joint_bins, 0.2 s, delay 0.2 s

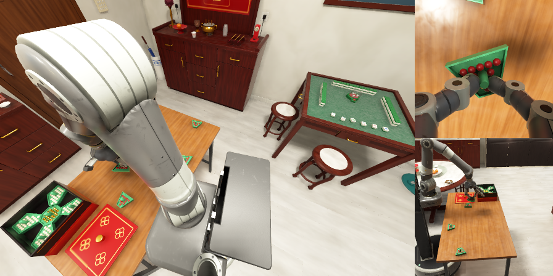R joints 49 6 34 130 -17 47 -18, 449 -109 197, 9 -2 -100, 99 -11 9, 7, tips 0 -16 175, 30 123 158, 0 14 177, -30 114 166. Torso joints 751. Base. Head -76 53. Camera -42 85 812, 15 -58 -80, -97 -25 0

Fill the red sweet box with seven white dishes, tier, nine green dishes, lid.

96 145 123 109 108 137 175 0 128 128 128 128 128 128 128 128 128 128 128 128 129 128 128 128 128 128
